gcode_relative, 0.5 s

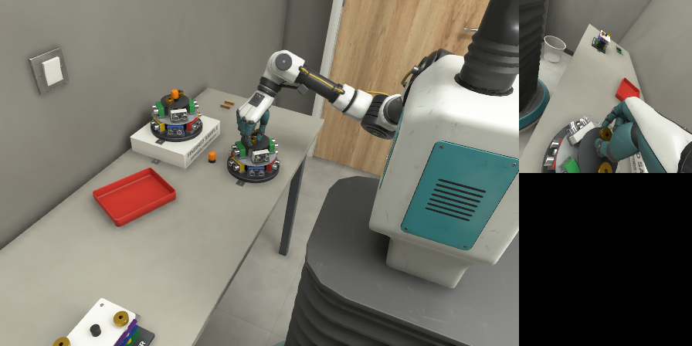R 428 -345 122, 0 0 -100, 35 94 0, 11, tips 15 28 124, 16 66 126, 6 43 74, -10 40 66, -21 39 59. Base. Camera 107 518 737, 25 -74 -63, -92 -38 7

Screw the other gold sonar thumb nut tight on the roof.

G91 G1 X0.8 Y0.7 Z0.2 A-0.2 B0.0 C-8.2 S0.0
M100 (thumb) 0.6 5.5 -1.9
M100 (index) 0.5 -5.0 -1.7
M100 (middle) 0.2 0.4 -2.0
M100 (ring) 0.1 -0.1 -1.0
